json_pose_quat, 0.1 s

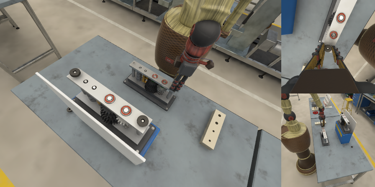R 427 129 180, 1 -1 -100, -91 -41 0, 27. Base. Camera 839 164 675, -46 -24 -86, -58 81 8
{"arm": {"position": [0.427, 0.129, 0.180], "rotation": [0.003, 0.841, -0.541, 0.006], "gripper": 0.027}, "base": [0.000, 0.000, 0.000]}

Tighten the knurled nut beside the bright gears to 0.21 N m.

{"arm": {"position": [0.426, 0.130, 0.180], "rotation": [0.001, 0.820, -0.572, 0.000], "gripper": 0.000}}
